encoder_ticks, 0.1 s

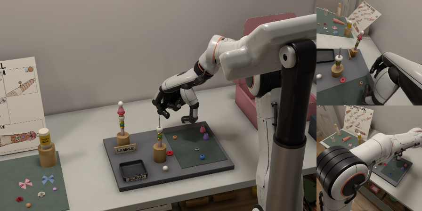R joints 26 17 97 23 60 -86, 640 -138 86, -5 8 -100, 91 41 -2, 25, tips 23 34 155, 24 99 157, 9 62 105, -14 57 94, -30 56 84. Torso joints 402. Camera -509 717 1016, 70 -48 -52, -58 -82 -3
2342,2244,3150,2315,2734,1075,25,23,34,155,24,99,157,9,62,105,-14,57,94,-30,56,84,402

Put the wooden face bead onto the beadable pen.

2342,2247,3175,2345,2701,1058,25,23,35,155,24,99,156,9,62,105,-14,57,93,-30,56,84,402
